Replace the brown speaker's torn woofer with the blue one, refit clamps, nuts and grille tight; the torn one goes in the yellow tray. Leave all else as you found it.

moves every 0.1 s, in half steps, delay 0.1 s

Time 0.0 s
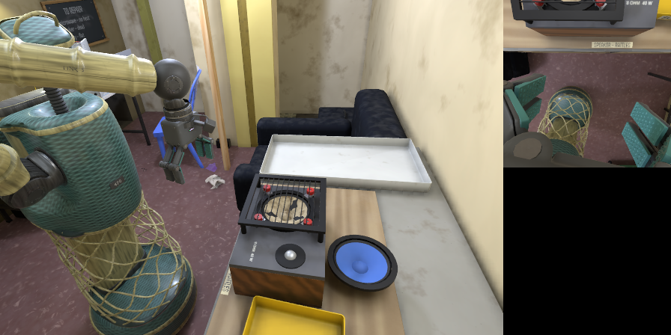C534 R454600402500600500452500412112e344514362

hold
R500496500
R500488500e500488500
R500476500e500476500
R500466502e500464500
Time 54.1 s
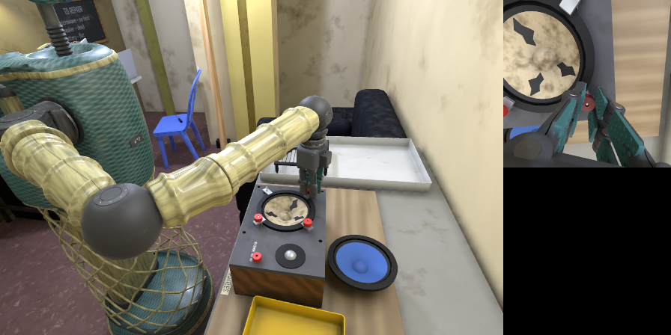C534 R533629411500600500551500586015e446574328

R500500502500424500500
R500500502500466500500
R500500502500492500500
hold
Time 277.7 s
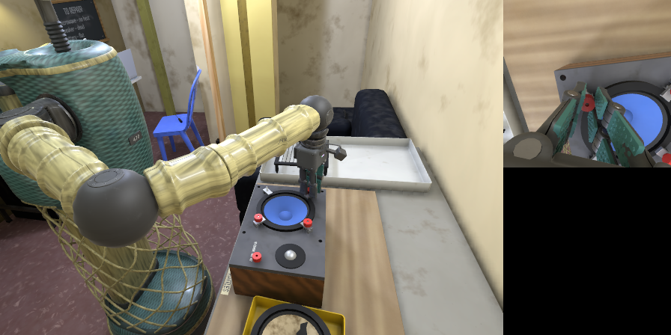C534 R533629411500600500434500425015e446567328

R500502502498600500500e504498504
R500502502498600500500e504498504
R500502502498576500500
R500502502498534500500
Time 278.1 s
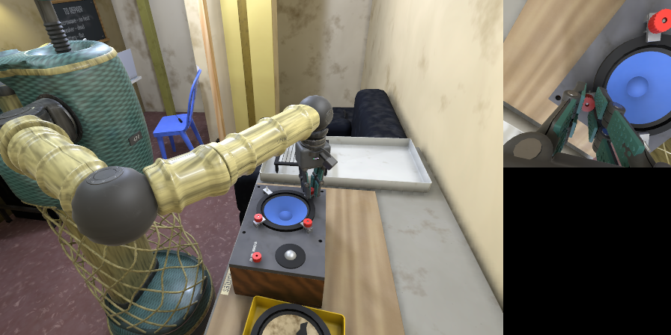C534 R533629411500600500401500488015e446566328

hold
hold
R500500500500500500500
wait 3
R500500502500484500511
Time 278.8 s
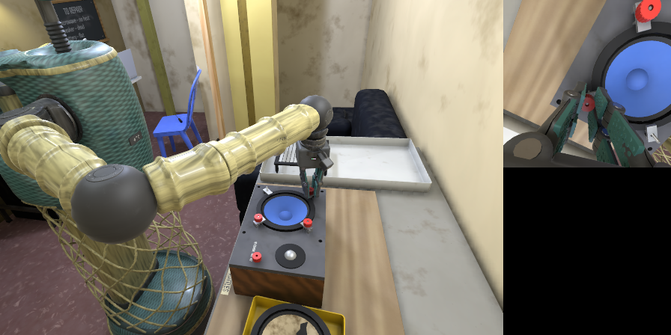C534 R533629411500600500400500497015e446565328

R500502502500464500500
R500500502500436500500e500506500
R500500500500412500500e504510502
R500500500500400502500e500506500
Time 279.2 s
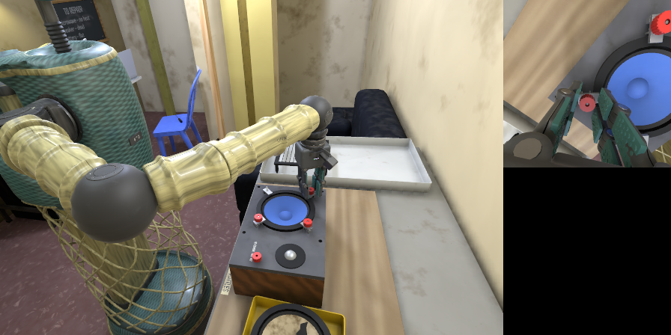C534 R533629411500600500404500471026e446566328

R500498500500400500500e500502500
R500502502500398500500e498508498
R500496500500398500500e498504498
R500502500500398502500
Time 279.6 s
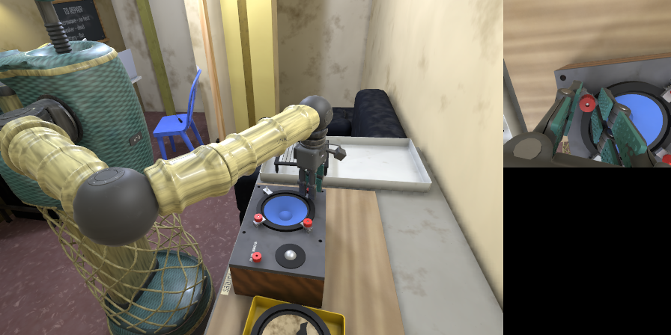C534 R533629411500600500459500409026e446567328

R500500500500400502500e500502500
R500498502502400500500e502510500
R500500502502400500500e498506498
R500502500500398500500e500504500
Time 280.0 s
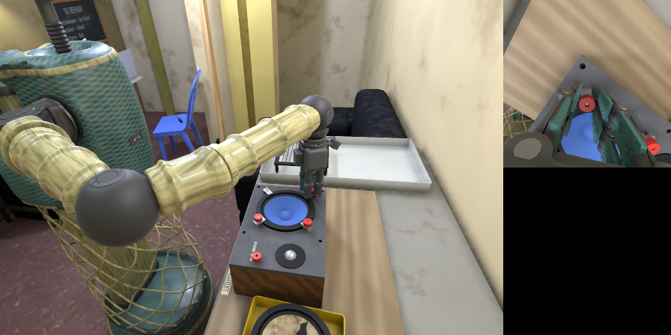C534 R533629411500600500523500403026e446568328

R500500500500398500500e500504500
R500498502500398500500e498502498
R500500502500400500500e498506498
R500498500500400500500e500502500
